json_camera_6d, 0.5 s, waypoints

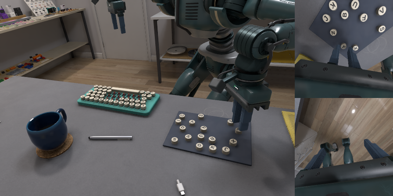R -135 -333 950, 10 85 52, -41 -44 80, 110. L 240 62 514, 10 85 52, -14 -51 85, 23. Base. Camera 385, -10 -85 -52
{"right": {"position": [-0.135, -0.333, 0.950], "rotation": [-0.906, 0.297, -0.303, -0.411, -0.440, 0.798], "gripper": 0.110}, "left": {"position": [0.240, 0.062, 0.514], "rotation": [-0.985, 0.157, -0.063, -0.135, -0.505, 0.852], "gripper": 0.023}, "base": [0.000, 0.000, 0.000]}

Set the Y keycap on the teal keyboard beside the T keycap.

{"right": {"position": [-0.135, -0.333, 0.950], "rotation": [-0.906, 0.297, -0.303, -0.411, -0.440, 0.798], "gripper": 0.110}, "left": {"position": [0.241, 0.070, 0.516], "rotation": [-0.985, 0.158, -0.062, -0.135, -0.504, 0.853], "gripper": 0.023}, "base": [0.000, 0.000, 0.000]}
